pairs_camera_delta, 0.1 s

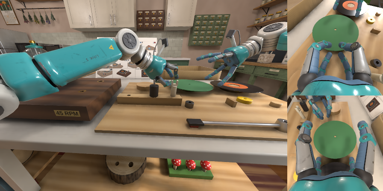R 276 -107 405, -83 47 29, 45 27 85, 126, tips 0 -73 123, 73 0 123, 0 74 122, -73 0 123. L 112 -66 389, 78 37 50, 62 -34 -71, 29, tips 0 21 123, 21 0 123, 0 -21 123, -21 0 123. Base. Head -8 23. Camera 155, 0 -92 -40

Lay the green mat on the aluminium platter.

R: position x=-2 y=+13 z=+6 rotation rx=+0.0 ry=+0.1 rz=+0.0 thumb thumb_x=+0 thumb_y=+0 thumb_z=+0 index index_x=+0 index_y=+0 index_z=+0 middle middle_x=+0 middle_y=+0 middle_z=+0 ring ring_x=-1 ring_y=+0 ring_z=+0 | L: position x=+3 y=+17 z=+8 rotation rx=+0.0 ry=+0.1 rz=+0.0 grip=+1 index index_x=+0 index_y=+0 index_z=+0 middle middle_x=+0 middle_y=+0 middle_z=+0 ring ring_x=+0 ring_y=+0 ring_z=+0 | base forward=+0 left=+0 turn_left=+0.0 | head pan=+0.1 tilt=+0.0
